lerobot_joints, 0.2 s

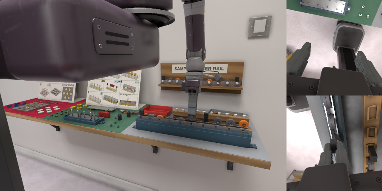R joints 7 57 22 82 -3 31 -94, 429 -241 107, -21 0 -98, 98 -1 -21, 12. L joints 13 7 25 124 0 25 -14, 332 253 310, 0 0 -100, 0 -100 0, 94. Torso joints 866. Base. Camera -197 -317 326, 88 40 -24, 41 -91 -4
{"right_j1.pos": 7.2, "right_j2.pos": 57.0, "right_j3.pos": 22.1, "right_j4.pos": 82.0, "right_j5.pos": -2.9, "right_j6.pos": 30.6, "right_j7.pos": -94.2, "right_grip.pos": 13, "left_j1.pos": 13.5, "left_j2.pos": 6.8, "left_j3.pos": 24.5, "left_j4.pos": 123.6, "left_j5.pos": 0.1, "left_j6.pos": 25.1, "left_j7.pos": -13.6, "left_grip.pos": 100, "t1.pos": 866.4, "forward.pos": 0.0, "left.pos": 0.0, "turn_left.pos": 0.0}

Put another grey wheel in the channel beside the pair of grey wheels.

{"right_j1.pos": 7.1, "right_j2.pos": 57.2, "right_j3.pos": 22.0, "right_j4.pos": 81.8, "right_j5.pos": -3.2, "right_j6.pos": 30.8, "right_j7.pos": -93.9, "right_grip.pos": 0, "left_j1.pos": 13.5, "left_j2.pos": 6.8, "left_j3.pos": 24.6, "left_j4.pos": 123.6, "left_j5.pos": 0.1, "left_j6.pos": 25.1, "left_j7.pos": -13.6, "left_grip.pos": 100, "t1.pos": 866.5, "forward.pos": 0.0, "left.pos": 0.1, "turn_left.pos": 0.0}
